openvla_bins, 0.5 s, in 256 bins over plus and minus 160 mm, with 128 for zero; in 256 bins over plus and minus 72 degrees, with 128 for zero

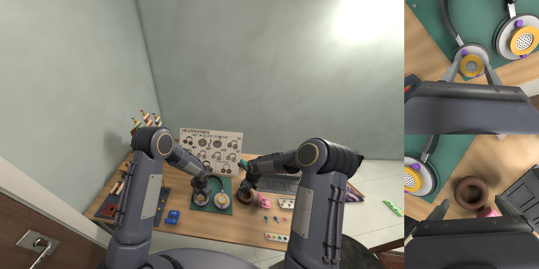R 258 323 776, 0 78 63, 79 -39 47, 110. L -5 346 767, 0 78 63, 76 41 -51, 63. Base. Camera 808, 0 -78 -63

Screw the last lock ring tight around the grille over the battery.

128 128 128 128 128 128 255 128 128 128 128 45 61 147 128 128 128
